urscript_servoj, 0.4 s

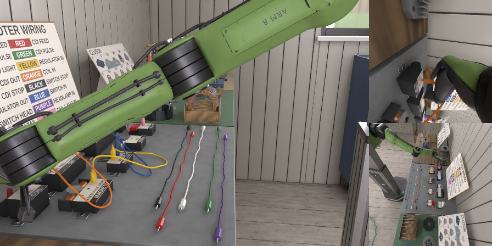R joints -1 60 53 -85 38, 169 -770 67, -84 -19 -52, 22 -98 1, 8, tips 17 31 106, 18 63 108, 6 43 74, -10 40 66. Torso joints 728. Base. Camera 668 -286 358, -92 -28 -28, -29 96 0
servoj([-0.0256, 1.0518, 0.9271, -1.4809, 0.6681])
rq_move(235)
set_thumb([0.017, 0.031, 0.106])
set_index([0.018, 0.063, 0.108])
set_middle([0.006, 0.043, 0.074])
set_ring([-0.010, 0.040, 0.066])
set_torso([0.728])
set_base([0.000, 0.000, 0.0000])

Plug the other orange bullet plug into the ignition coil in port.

servoj([-0.0258, 1.0501, 0.9258, -1.4788, 0.6690])
rq_move(253)
set_thumb([0.017, 0.036, 0.106])
set_index([0.018, 0.058, 0.108])
set_base([0.000, 0.000, 0.0001])
